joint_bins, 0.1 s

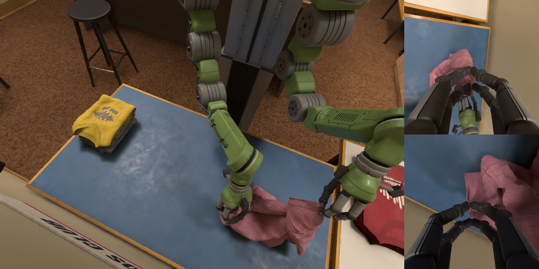R joints -38 38 1 73 140 108 50, 591 172 910, 35 16 -92, -66 74 -12, 0, tips 18 -9 145, 18 6 145, -18 5 144, -18 -5 145. L joints 31 -10 73 76 136 147 -81, 517 387 1084, 49 0 -87, 87 0 49, 0, tips 18 3 147, 18 -6 149, -18 -7 148, -18 8 148. Torso joints 723. Base. Camera 763 94 1615, -51 -17 -85, -40 91 6

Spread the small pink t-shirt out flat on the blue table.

130 122 134 137 119 142 113 0 128 129 127 128 127 127 128 127 127 128 129 127 128 127 129 130 129 129 129 0 128 128 128 128 128 128 128 128 128 128 128 128 128 128 128 128
